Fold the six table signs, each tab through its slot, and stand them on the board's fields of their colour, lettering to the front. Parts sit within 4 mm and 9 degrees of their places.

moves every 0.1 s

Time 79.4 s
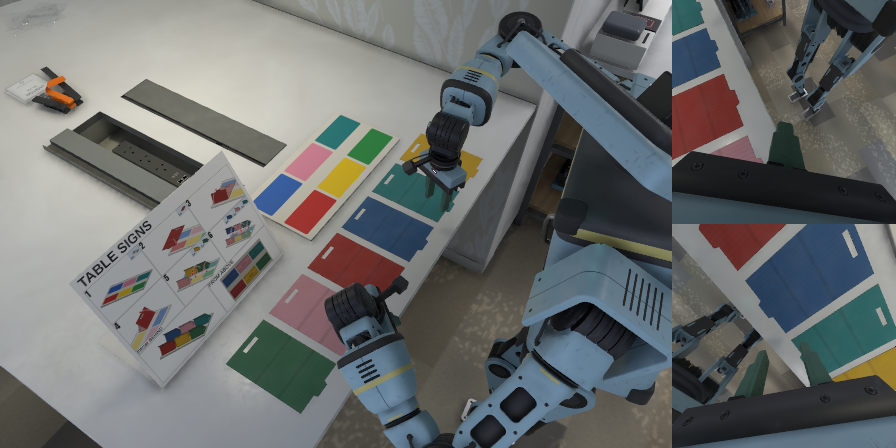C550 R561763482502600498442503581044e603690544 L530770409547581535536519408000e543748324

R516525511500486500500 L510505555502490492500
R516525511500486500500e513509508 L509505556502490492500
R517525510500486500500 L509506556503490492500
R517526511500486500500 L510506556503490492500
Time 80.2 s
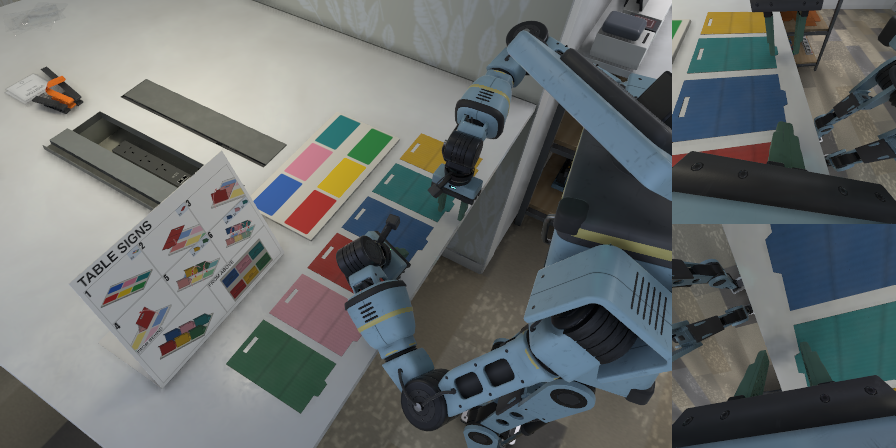C550 R573782490503600498417503555044e613699550 L539775458552565555565512425000e544760359

L508506556503490492500
L508506556502489492500
L508507555502489492500
L508506555503490492500
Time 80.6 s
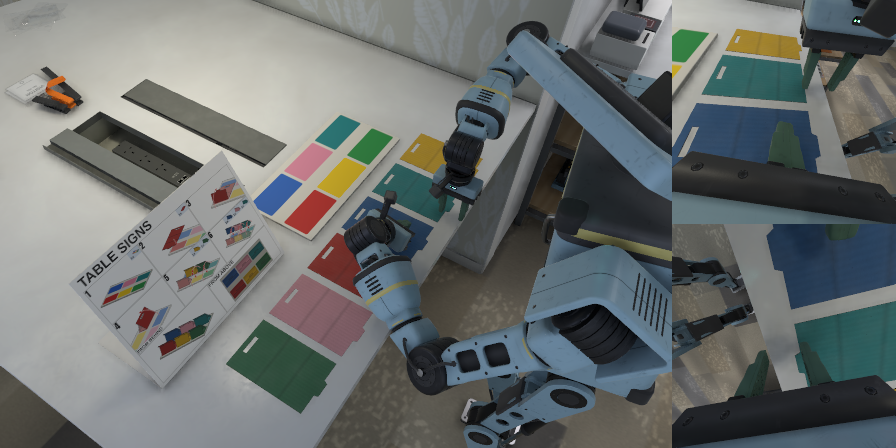C550 R573782490503600498417503555044e614700550 L543778482551556565576505435000e549762377

L507506554503490493500
L505506545502491494500
L504505533501493495500
L502502517501496498500
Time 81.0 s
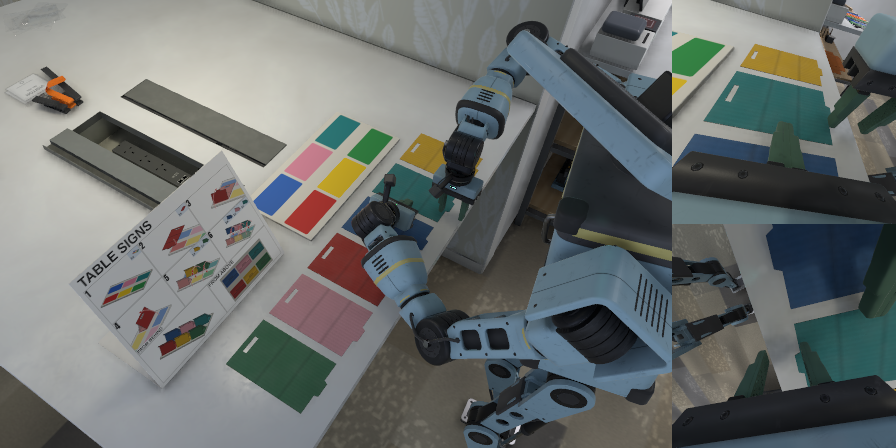C550 R573782490503600498417503555044e614700550 L545779499549551571583499444000e554761392

L500501505
hold
hold
hold
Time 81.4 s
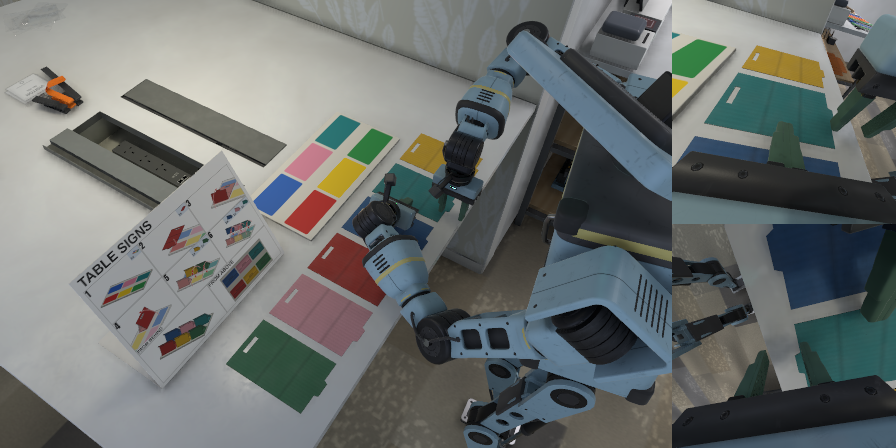C550 R573782490503600498417503555044e614700550 L546780500548550572583500445000e554761392

hold
hold
hold
hold
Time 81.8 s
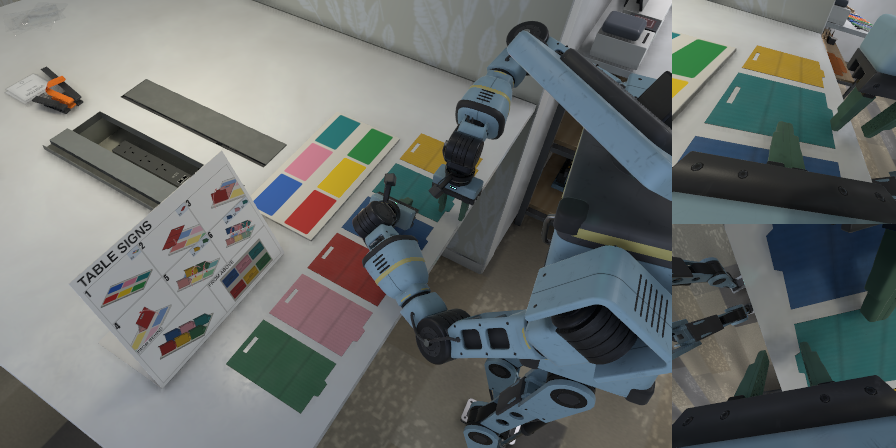C550 R573782490503600498417503555044e614700550 L546780500548550572583500445000e554761392

hold
hold
hold
hold
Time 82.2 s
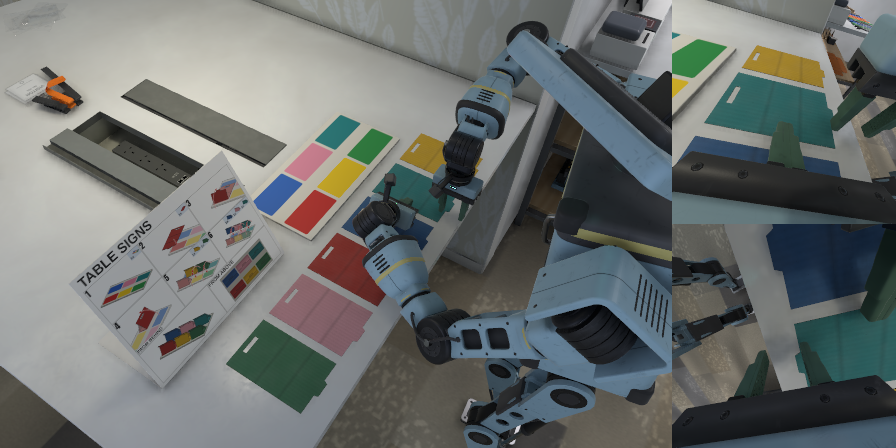C550 R573782490503600498417503555044e614700550 L546780500548550572583500445000e554761392

hold
hold
hold
hold
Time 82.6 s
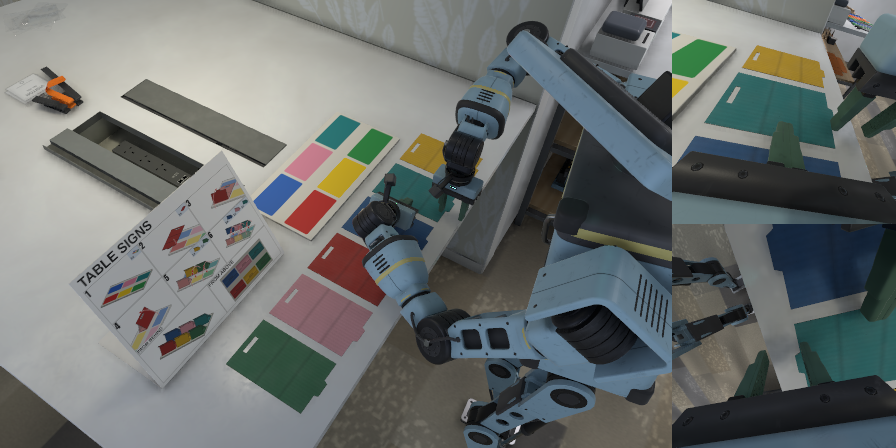C550 R573782490503600498417503555044e614700550 L545780500548550572583500445000e554761392

hold
hold
hold
hold
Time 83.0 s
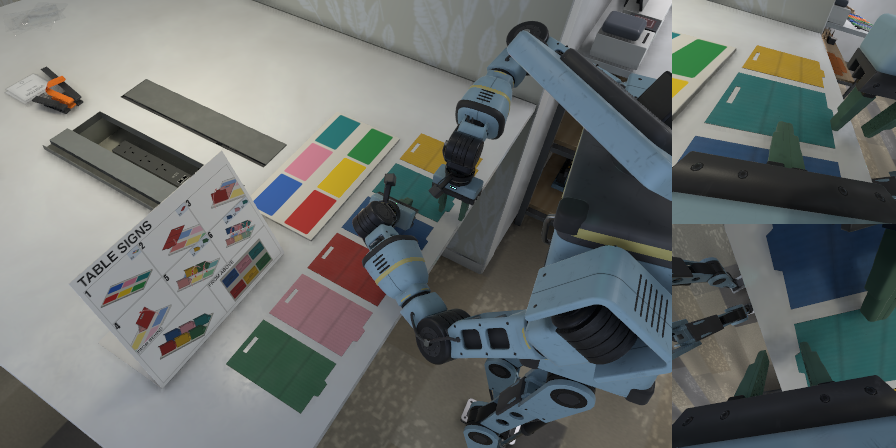C550 R573782490503600498417503555044e614700550 L545780500548550572583500445000e554761392

hold
hold
hold
hold
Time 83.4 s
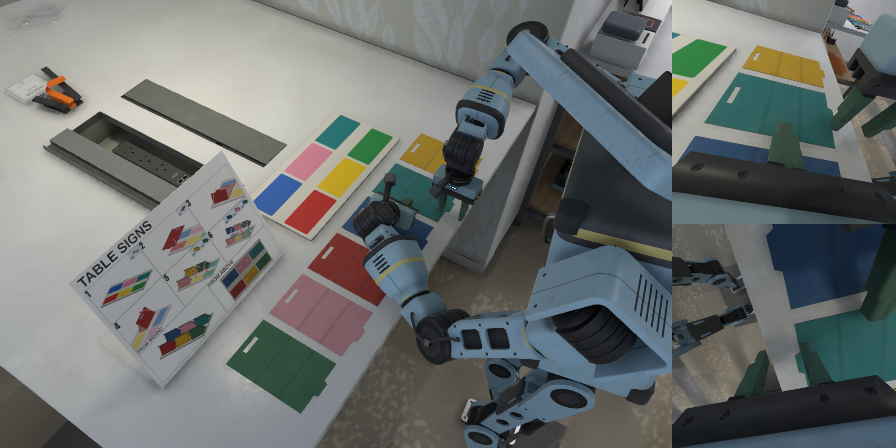C550 R573782490503600498417503555044e614700550 L545780500548550572583500445000e554761392

hold
hold
hold
hold
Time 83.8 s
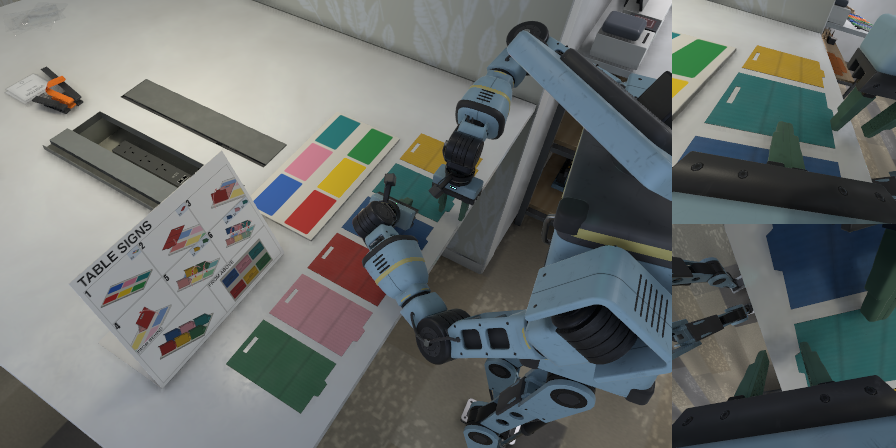C550 R573782490503600498417503555044e614700550 L545780500548550572583500445000e554761392

hold
hold
hold
hold
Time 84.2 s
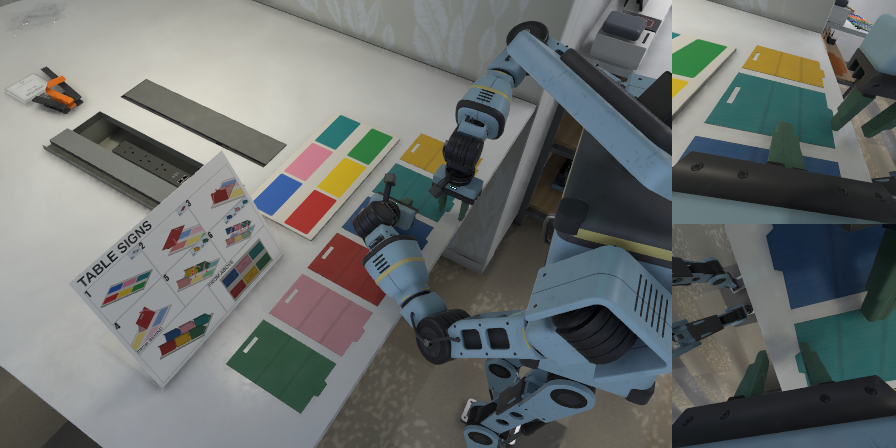C550 R573782490503600498417503555044e614700550 L545780500548550572583500445000e554761392

hold
hold
hold
hold
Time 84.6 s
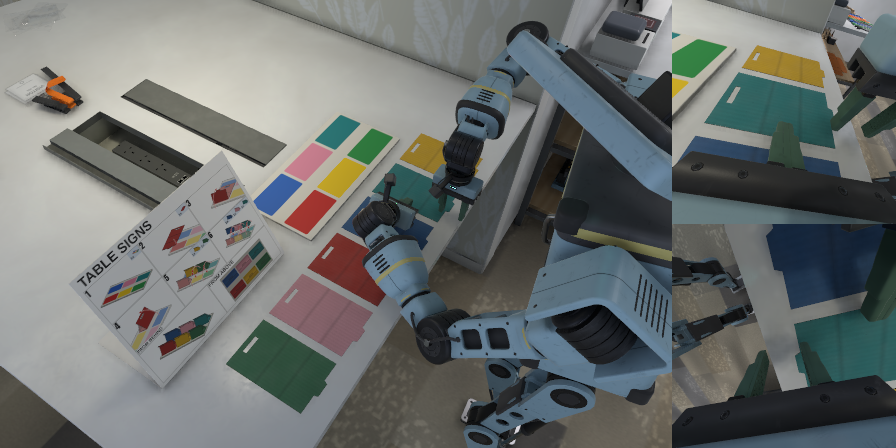C550 R573782490503600498417503555044e614700550 L545780500548550572583500445000e554761392

hold
hold
hold
hold
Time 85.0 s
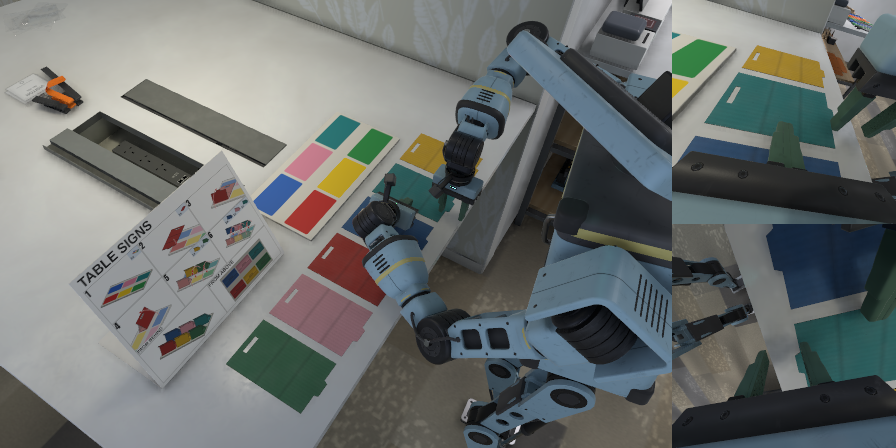C550 R573782490503600498417503555044e614700550 L545780500548550572583500445000e554761392

hold
hold
hold
hold
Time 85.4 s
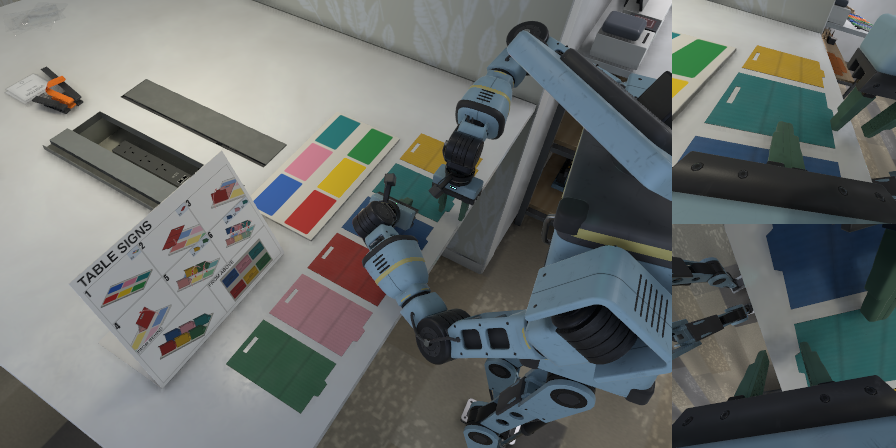C550 R573782490503600498417503555044e614700550 L545780500548550572583500445000e554761392

hold
hold
R508506494 L500505507500499500500
R515511489 L501510513
